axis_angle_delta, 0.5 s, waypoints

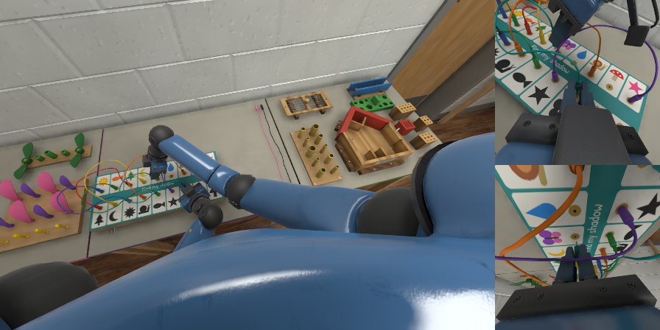R 469 292 86, -11 48 -87, -98 -22 0, 11. L 395 175 83, 73 46 -50, 54 -84 0, 11. Base. Camera 92 -13 769, 45 -9 -89, -20 -98 0

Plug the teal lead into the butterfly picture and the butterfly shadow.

right position: 0.2 -0.8 -0.4; rotation: 0.68 -0.38 -0.63 0.1; gripper: 0.0
left position: -0.1 0.1 -0.4; gripper: 0.0
base: 0.0 0.0 0.0
